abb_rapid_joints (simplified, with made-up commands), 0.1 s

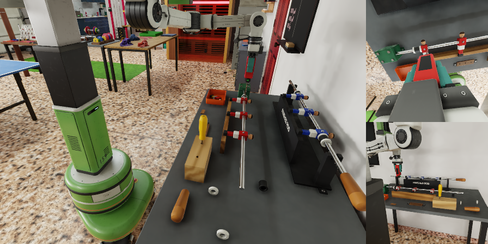R joints -80 82 85 82 -81 -94 -1, 756 319 1083, -1 0 -100, 0 -100 0, 46. Torso joints 544. Base. Camera 693 -782 1366, -23 83 -50, 96 26 0
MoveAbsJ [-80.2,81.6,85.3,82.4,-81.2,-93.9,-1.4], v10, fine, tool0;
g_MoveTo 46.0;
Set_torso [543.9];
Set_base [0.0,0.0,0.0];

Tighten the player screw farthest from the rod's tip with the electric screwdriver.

MoveAbsJ [-80.4,81.6,85.1,81.2,-81.0,-93.9,0.0], v80, fine, tool0;
g_MoveTo 36.1;
Set_base [0.1,0.0,0.0];
